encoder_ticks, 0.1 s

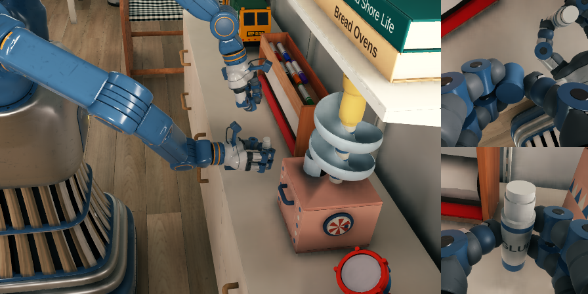R joints 36 89 23 85 145 63 -127, 647 -174 84, 99 9 -12, 9 -100 3, 18, tips 0 -20 114, 15 20 117, -15 21 117. L joints -41 76 -36 68 28 32 70, 617 -84 193, 32 -12 -94, -45 -89 -4, 12, tips 0 18 116, 15 -17 117, -15 -16 117. Torso joints 49. Camera 372 -1107 805, 14 80 -59, 99 -15 3
2459,3060,2309,3015,3703,2766,599,18,0,-20,114,15,20,117,-15,21,117,1586,2909,1635,2826,2364,2417,2842,12,0,18,116,15,-17,117,-15,-16,117,49

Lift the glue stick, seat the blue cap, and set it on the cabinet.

2457,3067,2304,3015,3641,2758,605,3,0,1,100,15,2,105,-15,1,106,1583,2936,1615,2778,2354,2470,2869,0,0,13,113,11,-13,115,-11,-13,116,51
